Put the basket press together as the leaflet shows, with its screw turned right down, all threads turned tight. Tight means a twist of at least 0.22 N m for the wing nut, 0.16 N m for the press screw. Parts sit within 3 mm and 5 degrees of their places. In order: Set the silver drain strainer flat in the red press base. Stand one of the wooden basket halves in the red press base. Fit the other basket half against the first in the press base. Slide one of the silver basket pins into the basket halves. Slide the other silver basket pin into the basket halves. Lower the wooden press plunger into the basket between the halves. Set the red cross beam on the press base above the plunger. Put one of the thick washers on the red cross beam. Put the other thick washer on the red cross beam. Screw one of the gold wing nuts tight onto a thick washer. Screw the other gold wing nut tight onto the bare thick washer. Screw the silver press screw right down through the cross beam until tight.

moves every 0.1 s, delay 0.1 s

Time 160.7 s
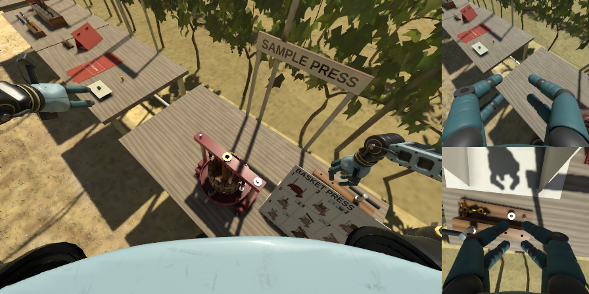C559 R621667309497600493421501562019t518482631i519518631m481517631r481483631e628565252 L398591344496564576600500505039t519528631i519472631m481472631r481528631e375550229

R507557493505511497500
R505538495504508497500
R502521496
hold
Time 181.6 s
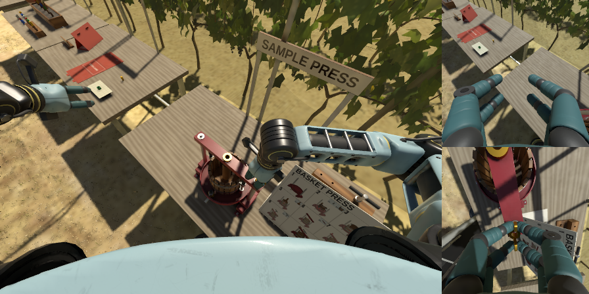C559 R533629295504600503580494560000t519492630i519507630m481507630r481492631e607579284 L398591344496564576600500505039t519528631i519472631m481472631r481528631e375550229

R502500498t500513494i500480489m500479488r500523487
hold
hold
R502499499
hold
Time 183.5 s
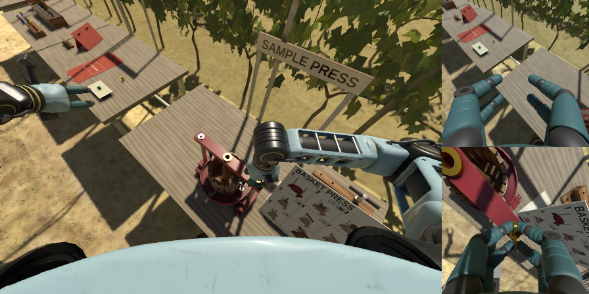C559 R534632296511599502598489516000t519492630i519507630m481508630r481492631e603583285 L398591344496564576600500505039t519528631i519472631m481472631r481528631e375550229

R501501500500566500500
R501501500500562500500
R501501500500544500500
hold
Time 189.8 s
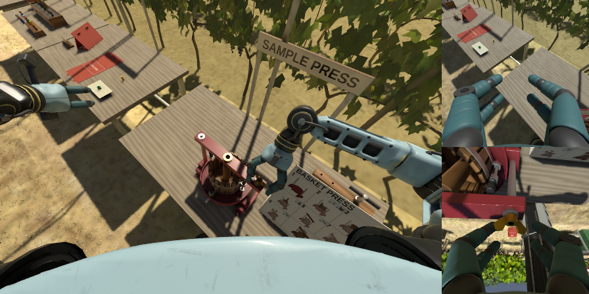C559 R535630293465582454579500439053t518465631i519533631m481534631r481466631e616581272 L398591344496564576600500505039t519528631i519472631m481472631r481528631e376550229

R528500488t501501500
R522500479t501502500
R512500473t501503500
R501500471
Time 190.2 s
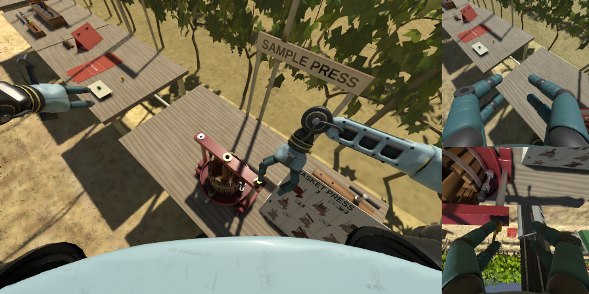C559 R544630291464582455579500438055t519463631i519533631m481534631r481466631e621576266 L398591344496564576600500505039t519528631i519472631m481472631r481528631e375550229

R490500473t500504499
R480500478t499505499
R473500488
R471500500
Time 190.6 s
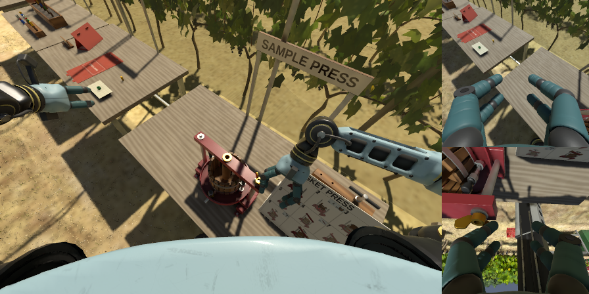C559 R543630283465582455579500438051t519466631i519533631m481534631r481466631e622574262 L398591344496564576600500505039t519528631i519472631m481472631r481528631e375550229

R474500512
R480500520t500498501
R490500526t500496501
R501500529t500495501
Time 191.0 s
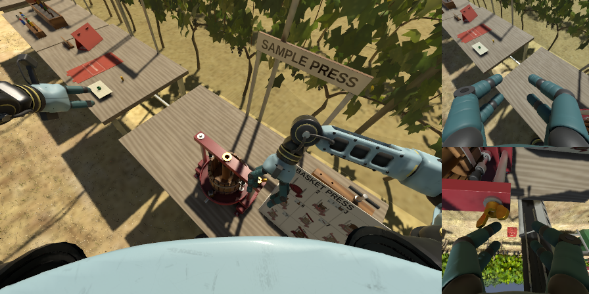C559 R533630285465582455579500438047t518470630i519533631m481534631r481466631e617581269 L398591344496564576600500505039t519528631i519472631m481472631r481528631e375550230

R514501525t500496501
R524501518
R530500506t500499500
R530500494
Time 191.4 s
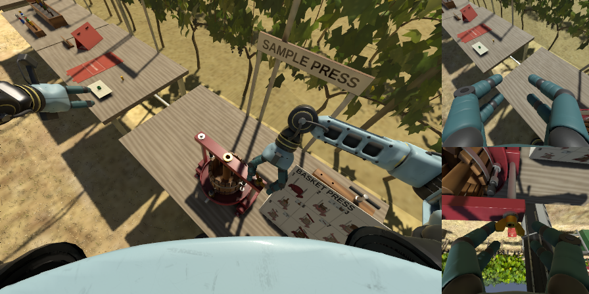C559 R536630294465582454579500439053t518464632i519533631m481534631r481466631e616581271 L398591344496564576600500505039t519528631i519472631m481472631r481528631e376550229

R525500484t500501499
R518500476t500503499
R507500472
R496500471t501505500
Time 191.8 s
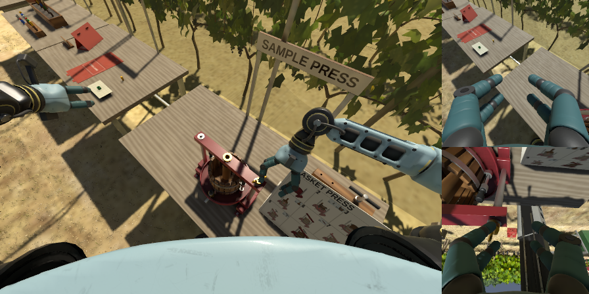C559 R544630290465582455579500438055t518462631i519533631m481534631r481466631e621576265 L398591344496564576600500505039t519528631i519472631m481472631r481528631e375550229

R485500475
R477500482t500504500
R472499494
R471499505
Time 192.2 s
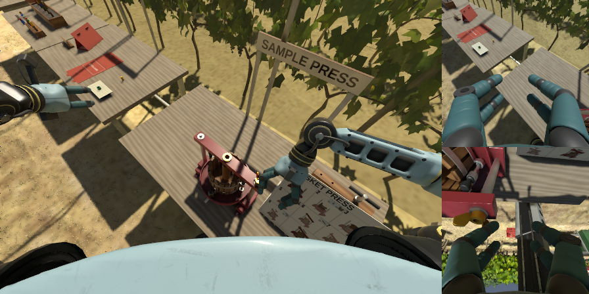C559 R541630282465582455579500438049t519468631i519533631m481534631r481466631e622576263 L398591344496564576600500505039t519528631i519472631m481472631r481528631e375550229

R476500516
R484501523t499497501
R496501528t500495501
R507501528t500495501
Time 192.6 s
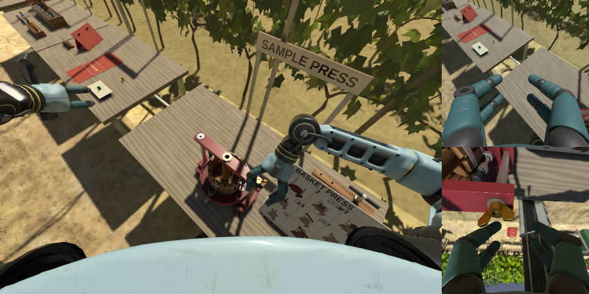C559 R533630285465582455579500438046t519471631i519533631m481534631r481466631e616582270 L398591344496564576600500505039t519528631i519472631m481472631r481528631e375550230

R519500521t500496500
R527500512
R530500500
R528500490
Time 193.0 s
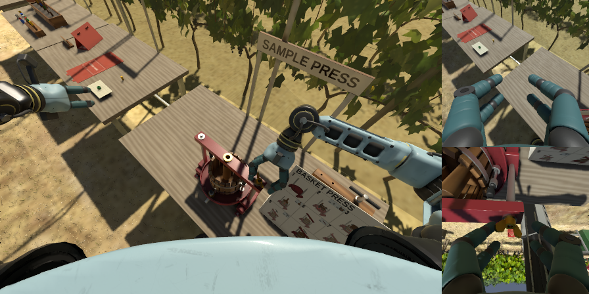C559 R537631294465582454579500439053t518464631i519533631m481534631r481466631e616581270 L398591344496564576600500505039t519528631i519472631m481472631r481528631e376550229

R522500480t500502500
R513500474
R502500471t501504499
R491500472t501505499
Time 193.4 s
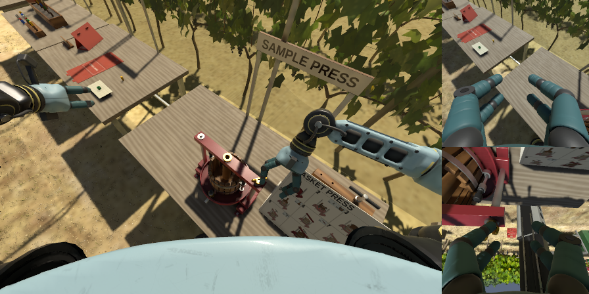C559 R545631289465582455579500438055t518462631i519533631m481534631r481466631e622576264 L398591344496564576600500505039t519528631i519472631m481472631r481528631e375550229

R481500478t500505499
R474500487t500504500
R471499499
R473500510t499500501
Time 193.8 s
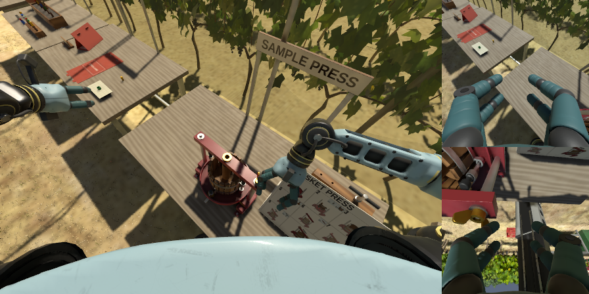C559 R541631282465582455579500438049t519468630i519533631m481534631r481466631e621577263 L398591344496564576600500505039t519528631i519472631m481472631r481528631e375550229

R482500519t499497501
R491501524t499495501
R498500519t500494501
R501500510t500495500
